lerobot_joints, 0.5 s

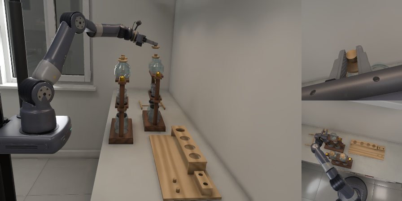R joints -51 39 50 -68 52 -105, 616 432 1340, 96 3 -28, 3 -100 1, 20. Torso joints 574. Base. Camera 458 -1012 1399, 10 96 -28, 99 -9 5
{"j1.pos": -51.2, "j2.pos": 39.4, "j3.pos": 49.8, "j4.pos": -68.3, "j5.pos": 51.7, "j6.pos": -105.0, "grip.pos": 18, "t1.pos": 573.6, "forward.pos": 0.0, "left.pos": 0.0, "turn_left.pos": 0.0}

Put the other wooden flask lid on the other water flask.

{"j1.pos": -56.2, "j2.pos": 45.4, "j3.pos": 45.8, "j4.pos": -73.1, "j5.pos": 66.7, "j6.pos": -96.1, "grip.pos": 11, "t1.pos": 573.6, "forward.pos": 0.1, "left.pos": -0.2, "turn_left.pos": 0.0}
